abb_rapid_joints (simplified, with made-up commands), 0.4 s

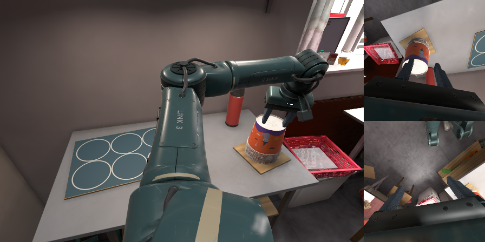R joints -7 128 28 125 -49 81 -136, 317 -269 1006, 0 0 -100, 0 100 0, 110. L joints 98 19 -92 80 -100 87 -117, 573 71 905, 30 7 -95, -4 100 6, 52. Torso joints 276. Base. Camera 7 215 1259, 79 23 -57, 28 -96 0
T_ROB_R: MoveAbsJ [-7.2,128.3,27.5,125.4,-49.2,81.1,-135.9], v10, fine, tool0;
T_ROB_R: g_MoveTo 110.0;
T_ROB_L: MoveAbsJ [97.9,18.6,-92.3,79.5,-99.9,86.6,-117.1], v10, fine, tool0;
T_ROB_L: g_MoveTo 51.5;
Set_torso [276.3];
Set_base [0.0,0.0,0.0];

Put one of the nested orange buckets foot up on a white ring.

T_ROB_R: MoveAbsJ [-7.2,128.3,27.5,125.5,-49.2,81.1,-135.9], v10, fine, tool0;
T_ROB_L: MoveAbsJ [94.5,18.9,-97.3,74.0,-113.3,75.0,-117.1], v300, fine, tool0;
T_ROB_L: g_MoveTo 21.5;
Set_base [-0.1,-0.1,0.0];
